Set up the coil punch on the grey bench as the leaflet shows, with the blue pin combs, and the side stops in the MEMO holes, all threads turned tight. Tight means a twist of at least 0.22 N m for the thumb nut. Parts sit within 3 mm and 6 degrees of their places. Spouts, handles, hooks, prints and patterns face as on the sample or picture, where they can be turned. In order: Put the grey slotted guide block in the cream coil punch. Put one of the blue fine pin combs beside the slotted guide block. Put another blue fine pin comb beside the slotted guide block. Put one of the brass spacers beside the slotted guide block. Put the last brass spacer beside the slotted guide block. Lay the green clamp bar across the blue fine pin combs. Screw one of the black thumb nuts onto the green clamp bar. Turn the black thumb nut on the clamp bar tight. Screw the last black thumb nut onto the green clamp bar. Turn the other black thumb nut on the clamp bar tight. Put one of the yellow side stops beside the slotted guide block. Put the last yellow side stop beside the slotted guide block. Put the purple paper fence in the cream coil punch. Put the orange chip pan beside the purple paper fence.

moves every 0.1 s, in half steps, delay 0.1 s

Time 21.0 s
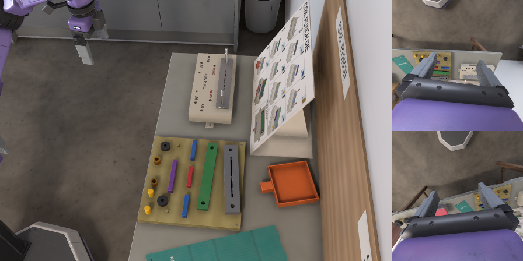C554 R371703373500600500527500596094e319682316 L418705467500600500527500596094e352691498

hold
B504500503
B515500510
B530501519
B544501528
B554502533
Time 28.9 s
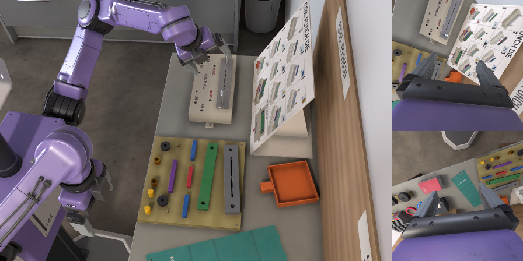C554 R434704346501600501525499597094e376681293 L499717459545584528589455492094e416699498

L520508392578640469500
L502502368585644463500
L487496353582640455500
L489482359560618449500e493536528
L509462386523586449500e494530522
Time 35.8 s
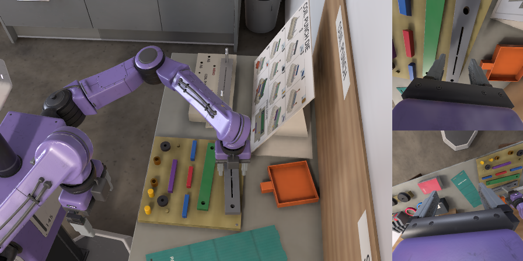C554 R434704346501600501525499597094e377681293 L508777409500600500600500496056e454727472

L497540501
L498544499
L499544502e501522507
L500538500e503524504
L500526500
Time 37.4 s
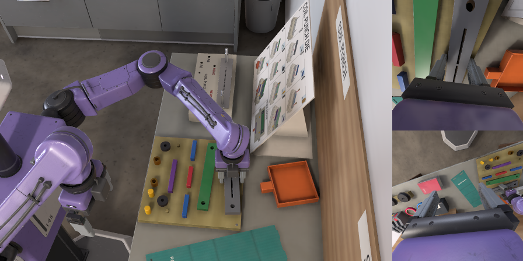C554 R434704346501600501525499597094e377682293 L508788409500600500600500496043e455732473

L500500500500500500490
L500490500500500500490
L499474502500500500490
L499442506
L499404515
L499382539e481456520
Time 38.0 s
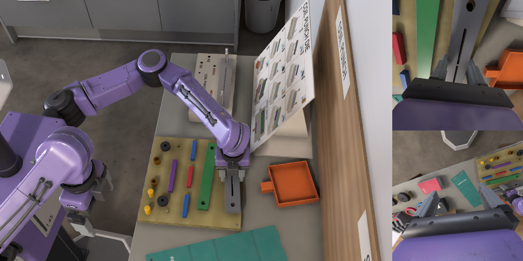C554 R434704346500600501525499597094e377682293 L508783409500600500600500496044e454728473

L498378572500502500500
L500400609500504500500
L501432639500504500500
L500460656500506500500e450508585
L499476662e449520582
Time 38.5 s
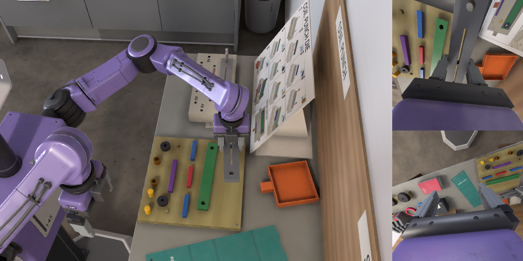C554 R434704346501600501525499597094e377681293 L508762428501600500600499494044e446723486

L498482664502504501500
L500482665502504501500
L500482665502504501500
L500482665500506500500
L497484666
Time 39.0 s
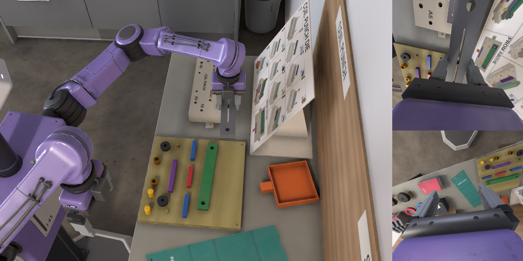C554 R434704346501600501525499597094e377681293 L508759462500600500600500491044e435727500

L497484666500506500500e468522533
L497490657e477520524
L499502640502504501500
L500514609
L499520571
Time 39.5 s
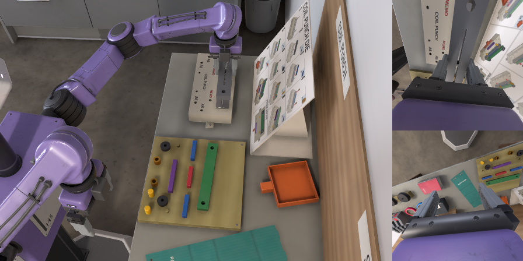C554 R434704346501600501525499597094e377681293 L508757495500600499599500487044e430731505

L499520538
L499516515
hold
hold
L498500499
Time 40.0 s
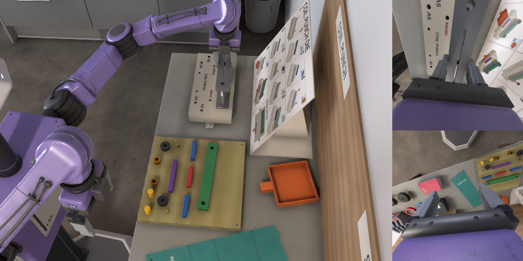C554 R434704346501600501525499597094e377681293 L508761502500600500599500487044e429732506

hold
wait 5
L498502499
L499506497
L499508497
L497510496
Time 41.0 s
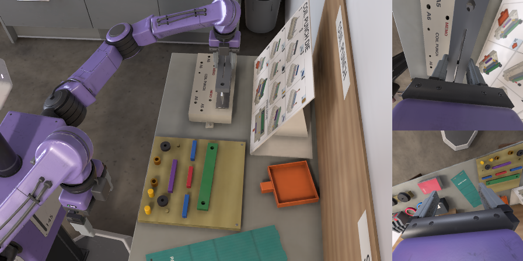C554 R434704346501600501525499597094e377681293 L508762501500600500599500487044e428733506

L497510496
L498512499
L500518500
L500526500
L498538499
